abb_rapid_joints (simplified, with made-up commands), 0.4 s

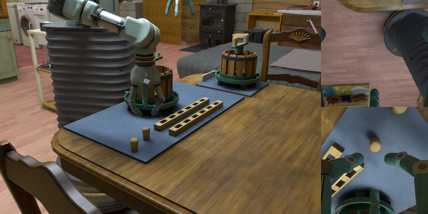R joints 99 74 -119 73 -105 85 -15, 431 -602 815, -1 0 -100, -98 22 1, 60, tips 0 -27 146, 22 13 147, -54 31 146. L joints 119 44 -99 116 -103 111 -56, 413 197 1044, 0 0 -100, 0 -100 0, 142, tips 0 82 147, 71 -41 147, -71 -41 147. Torso joints 309. Base. Camera 664 -1477 1186, -19 91 -37, 98 20 -1
T_ROB_R: MoveAbsJ [98.9,73.9,-119.2,73.2,-105.5,84.5,-14.7], v10, fine, tool0;
T_ROB_R: g_MoveTo 60.4;
T_ROB_R: Set_thumb [0.0,-26.7,146.5];
T_ROB_R: Set_index [21.9,12.7,146.7];
T_ROB_R: Set_middle [-54.1,31.3,146.5];
T_ROB_L: MoveAbsJ [118.6,44.1,-99.3,115.9,-103.0,110.7,-55.6], v10, fine, tool0;
T_ROB_L: g_MoveTo 142.1;
T_ROB_L: Set_thumb [0.0,82.0,146.6];
T_ROB_L: Set_index [71.1,-41.0,146.5];
T_ROB_L: Set_middle [-71.1,-41.0,146.5];
Set_torso [309.3];
Set_base [0.0,0.0,0.0];

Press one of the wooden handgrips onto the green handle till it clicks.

T_ROB_R: MoveAbsJ [93.5,72.6,-118.4,69.6,-102.1,79.2,-14.7], v80, fine, tool0;
T_ROB_R: g_MoveTo 48.9;
T_ROB_R: Set_thumb [0.0,-26.3,146.5];
T_ROB_R: Set_index [21.8,12.9,146.7];
T_ROB_R: Set_middle [-37.4,21.8,146.4];
